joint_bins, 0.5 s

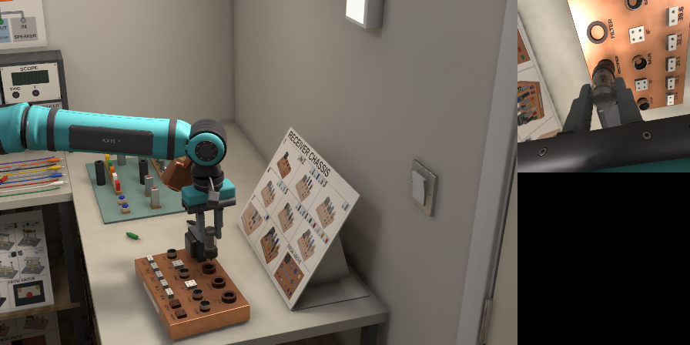R joints 82 4 92 0 84 -112, 148 -630 142, 0 0 -100, -50 87 0, 28. Base. Camera -1236 -869 948, 90 8 -42, 9 -100 0

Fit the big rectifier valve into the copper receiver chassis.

127 127 130 128 128 129 50 128 128 128
